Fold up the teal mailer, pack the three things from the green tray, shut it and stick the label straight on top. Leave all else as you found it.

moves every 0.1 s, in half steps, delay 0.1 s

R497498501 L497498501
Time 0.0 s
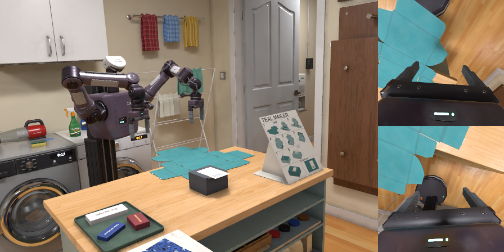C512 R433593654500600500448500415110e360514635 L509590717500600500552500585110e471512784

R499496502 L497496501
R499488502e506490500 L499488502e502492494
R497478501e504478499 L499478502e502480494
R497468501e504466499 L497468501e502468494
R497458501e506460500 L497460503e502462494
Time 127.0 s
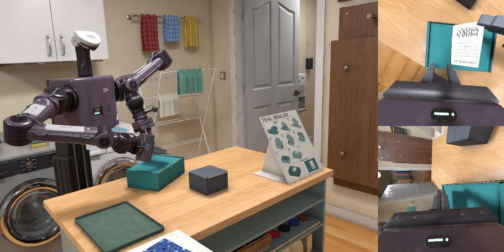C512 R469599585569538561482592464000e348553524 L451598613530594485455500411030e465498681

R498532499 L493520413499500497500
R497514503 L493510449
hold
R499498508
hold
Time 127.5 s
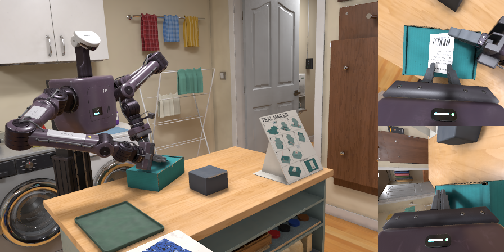C512 R468605584569538561482591464000e349556525 L450602598531594485455501411030e460502665

hold
hold
R499500497 L500500500
R499500497 L500500500
hold
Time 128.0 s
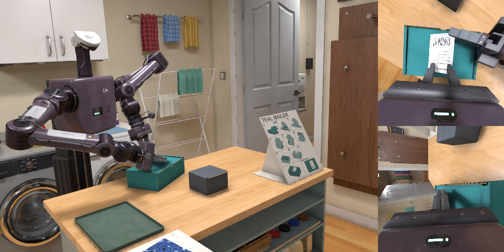C512 R469606583569538561481591464000e349556525 L450602598531594485455500411030e460502665

hold
R499498504500500500532 L499506502
L499512502
L499516502
L501516503
L501516504
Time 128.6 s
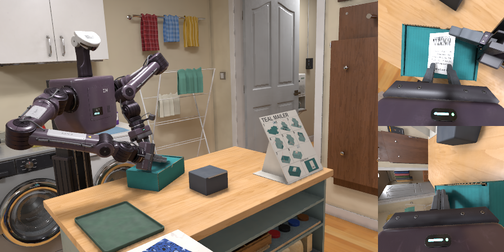C512 R469606583569538561481591464004e349556525 L450604598531594485455500411030e460503664

L499516504
L497524503
L497530503
L499522502
R498498499 L499510502
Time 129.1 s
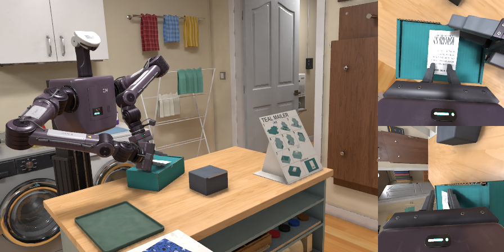C512 R469605584569538561481591464032e349556525 L450611598531594485455500411030e461507662

R491498482
R483498464
R475498455
R474500465
R484510484 L501508503
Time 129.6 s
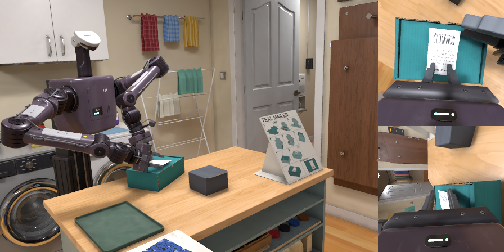C512 R465605577569538561481591464032e344554525 L450611598531594484455500411030e461507662

R496520499 L504506501
R502514505 L519506494
L539506484
R502510505 L550508479
L550508477
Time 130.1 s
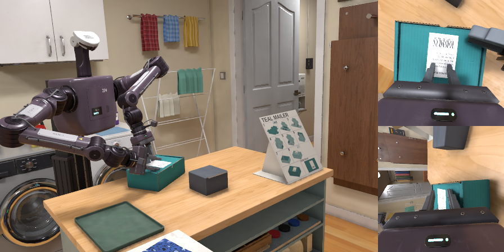C512 R463607575570538561482591464031e343554525 L453611596531594485455500411030e462508663

L552508480500500500500e501504498
L550508479
L548508479
R499502504 L544500484
R491466488 L530462511
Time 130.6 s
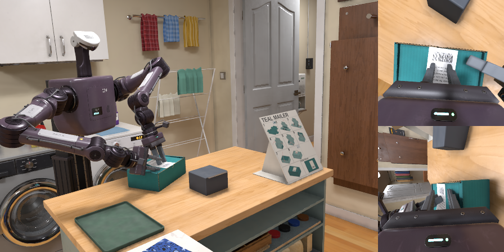C512 R463607574570538561482592464031e343554525 L466611590531594485455500411030e462509662

R480428467 L513420541
R460418446 L496420583
R439436432 L492446618e515456607
R435448424 L494462631e512468617
R441456426 L499468631e507478625
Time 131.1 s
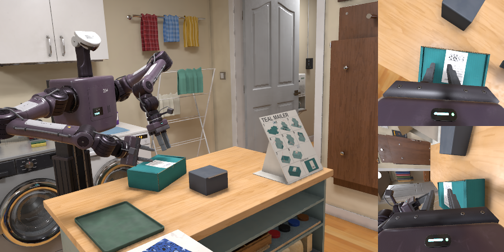C512 R456593563569539561481591464032e332545525 L470597605531594484455500411030e465499681

R466474452 L503470630e499488631
R489492483 L502472621e489498628
L499484576e489502579
L497494527
hold
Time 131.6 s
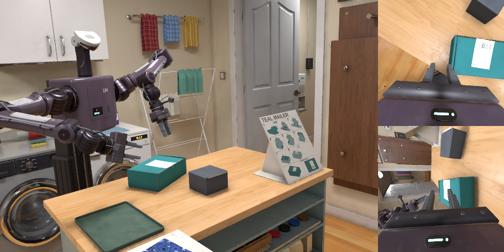C512 R447587553569539561481591464032e324539528 L470590635531594484455499411030e464497713

L498500499
hold
hold
R499496508
R499496508 L499498508
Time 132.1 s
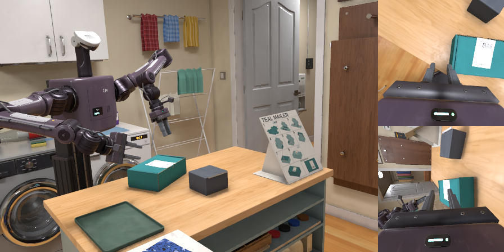C512 R447587552569538561481591464032e324539528 L470590635531594485455500411030e464496713

R500498506
L501500504
hold
hold
R520518533 L501508460500502500500
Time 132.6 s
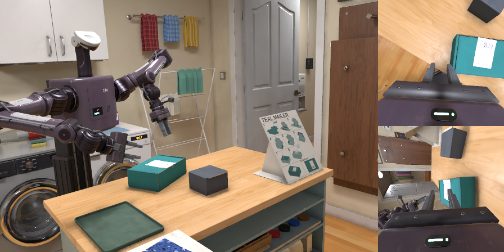C512 R448587553569538561481591464032e324539528 L470590636531594485455500411030e464497713

R543538564498502499500 L502518416500504500500
R555548572500504500500 L505524396500504500500
R555548568501504498500e559536489 L505524394499504502500e505510396
R546554563 L504522399498504499500e497512401
R535558557498504499500 L502520403498506499500e493518404
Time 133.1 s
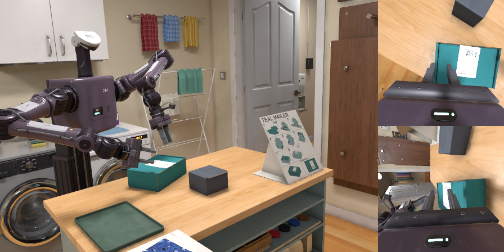C512 R460598568570538560481592464032e335547525 L472595612530594484452500412030e466498691

R520546539 L502520403498506499500
R507528515 L504526404498504499500
R499516502 L501548424
R497512501 L501564449498502499500
L502554477
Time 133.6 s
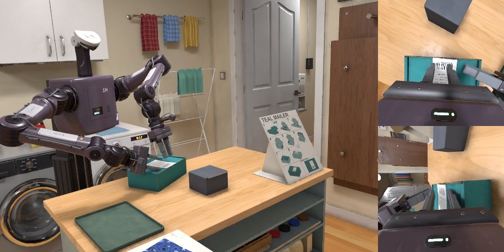C512 R464607575572537559481592464031e342553525 L472606588529594483449500414030e463505667

L501532496
L495514509
L486504514500496500500
L483504519500494500500
R499508502 L481504519499496502500
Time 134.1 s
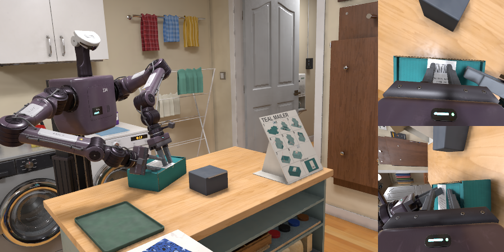C512 R464607575572537559482592465031e342553525 L471611587530594483450500413030e463511663

L486504514501496503500
hold
L498504506
hold
L501504504
L509504499
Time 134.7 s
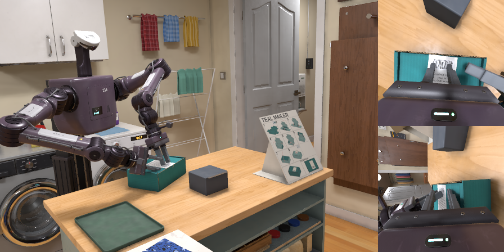C512 R464607575571537559481592465031e343553525 L469611588531594483452500412030e463510663

L520506492e495504490
L528506487
L529506485500498500500
L520506492
R496502501 L508500501
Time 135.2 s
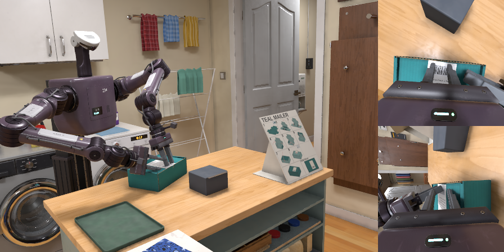C512 R464607574572537559482592464031e343553525 L474611586530594484453500412030e462511662

R490466486499498502500 L500462517
R478428465 L495424539
R457416447 L491422573
R437436433 L493448604e516458593
R434448424 L498464616e515468603
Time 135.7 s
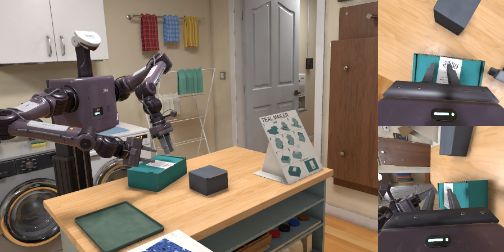C512 R458594565571538559481591464032e335547525 L474599596530594484453500412030e464503672

R440456428 L501468617e510476610
R463474455 L504470616e503484613
R488490485 L504470616e495490617
L503470618e487496622
L500472610e480504616
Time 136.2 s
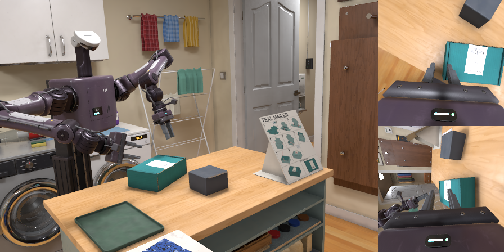C512 R447586552571538559481591464032e323539528 L474590628530594483453499412030e465497703

L497484569e486506571
L498496525
hold
hold
hold
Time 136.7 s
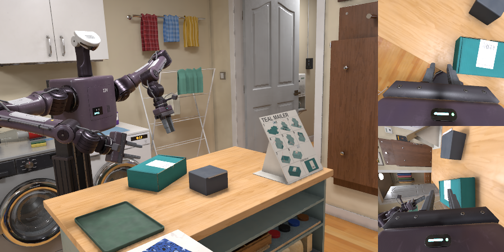C512 R447587552571538559481591464032e323539528 L474587639530594484453500412030e462498720

hold
hold
R497498503 L499498504
hold
hold
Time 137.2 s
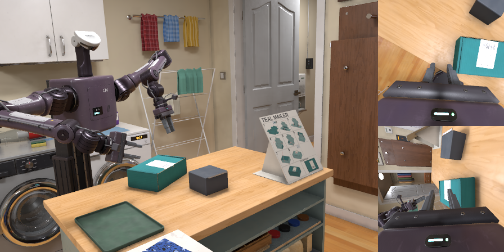C512 R447586552571538559481591464032e323538528 L474587639530594484453500412030e462498719

hold
hold
hold
hold
hold
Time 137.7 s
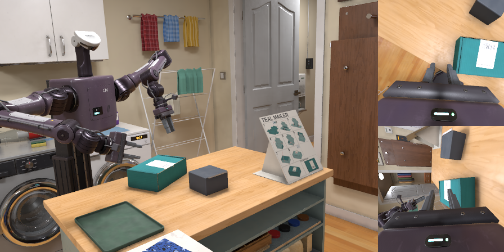C512 R447587552571538559481591464032e323538528 L474587639530594484453500412030e462498720

hold
hold
hold
hold
hold
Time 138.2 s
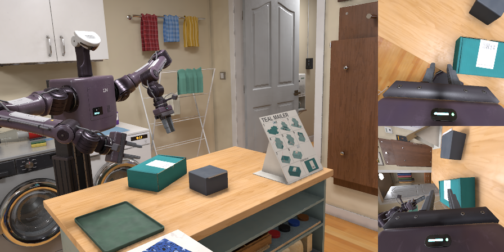C512 R447587552571538559481591464032e323538528 L474587639530594484453500412030e462498720

done
